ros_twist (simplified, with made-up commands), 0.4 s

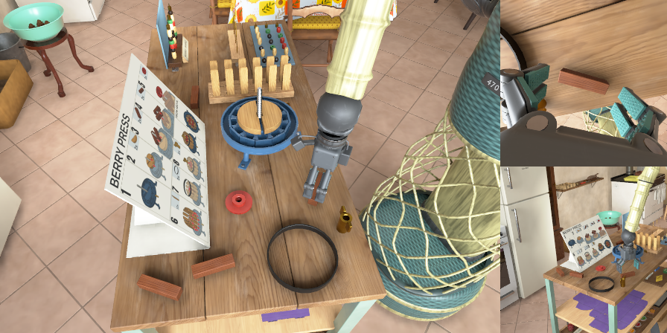R 587 -17 52, 1 0 -100, -68 -73 0, 110. Base. Camera 908 414 726, -19 -61 -77, -95 32 -1

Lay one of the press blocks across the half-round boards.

twist: {linear: {x: 0.000, y: 0.004, z: -0.038}, angular: {x: -0.01, y: 0.00, z: 0.02}}
gripper: {position: 0.110}
cmd_vel: {linear: {x: 0.000, y: 0.000}, angular: {z: 0.000}}
